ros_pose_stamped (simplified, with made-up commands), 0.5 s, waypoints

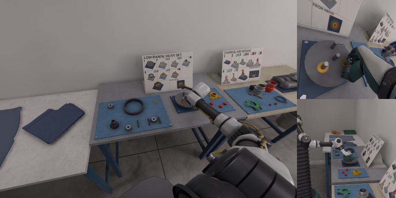R 409 -655 33, 5 -1 -100, 52 -85 4, 12, tips 18 27 107, 18 64 109, 6 44 68, -10 41 61, -22 40 54. Base. Head -33 43. Camera 65 -52 640, 61 -39 -69, -54 -84 0
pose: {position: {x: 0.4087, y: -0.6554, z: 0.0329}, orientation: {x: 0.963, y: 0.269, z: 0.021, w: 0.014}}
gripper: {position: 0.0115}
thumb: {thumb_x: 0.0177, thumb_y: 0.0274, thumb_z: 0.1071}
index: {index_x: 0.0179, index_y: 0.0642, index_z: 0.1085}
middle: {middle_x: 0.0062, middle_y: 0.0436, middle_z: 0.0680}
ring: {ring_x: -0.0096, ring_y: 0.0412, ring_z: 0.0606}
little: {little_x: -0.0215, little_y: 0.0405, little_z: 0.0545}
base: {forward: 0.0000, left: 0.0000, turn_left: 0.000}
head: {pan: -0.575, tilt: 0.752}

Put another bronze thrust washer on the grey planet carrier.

pose: {position: {x: 0.4086, y: -0.6558, z: 0.0362}, orientation: {x: 0.963, y: 0.269, z: 0.021, w: 0.014}}
gripper: {position: 0.0228}
thumb: {thumb_x: 0.0165, thumb_y: 0.0197, thumb_z: 0.1072}
index: {index_x: 0.0167, index_y: 0.0733, index_z: 0.1082}
middle: {middle_x: 0.0062, middle_y: 0.0436, middle_z: 0.0700}
ring: {ring_x: -0.0096, ring_y: 0.0412, ring_z: 0.0617}
little: {little_x: -0.0214, little_y: 0.0400, little_z: 0.0555}
base: {forward: 0.0000, left: -0.0001, turn_left: 0.000}
